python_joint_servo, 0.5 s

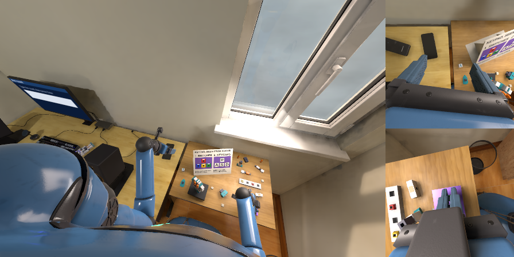R joints -7 -11 87 -35 -83 104, 346 -309 794, 1 -57 -82, -100 0 -1, 8. L joints 20 -5 128 16 -95 153, 467 292 1039, 51 -11 -85, -21 -98 -1, 94. Torso joints 788. Base. Camera 105 22 1711, 63 18 -76, 28 -96 0
right.servo_j([-0.126, -0.192, 1.523, -0.609, -1.440, 1.814])
right.gripper.move(0.008)
left.servo_j([0.352, -0.094, 2.240, 0.283, -1.659, 2.669])
left.gripper.move(0.094)
torso.move(0.788)
base.move(0.000, 0.000, 0.000)

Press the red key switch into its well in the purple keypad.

right.servo_j([-0.118, -0.197, 1.582, -0.602, -1.478, 1.772])
right.gripper.move(0.009)
